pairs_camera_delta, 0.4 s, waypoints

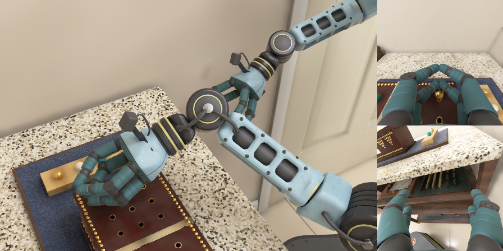R 75 -24 1141, -66 74 -12, -53 -34 78, 112, tips 19 -66 131, 19 66 131, -19 66 131, -19 -66 131. L -155 99 753, -83 55 -6, -46 -62 64, 0, tips 19 5 131, 19 -8 130, -19 -8 131, -19 5 131. Base. Camera 1545, 1 -72 -69

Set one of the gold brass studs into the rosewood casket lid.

R: position x=+1 y=+0 z=+1 rotation rx=+0.1 ry=+0.0 rz=+0.0 | L: position x=+2 y=+1 z=+1 grip=+1 thumb thumb_x=+0 thumb_y=-2 thumb_z=-1 index index_x=+0 index_y=+4 index_z=-1 middle middle_x=+0 middle_y=+5 middle_z=-1 ring ring_x=+0 ring_y=-4 ring_z=-2 | base forward=-1 left=+0 turn_left=+0.0
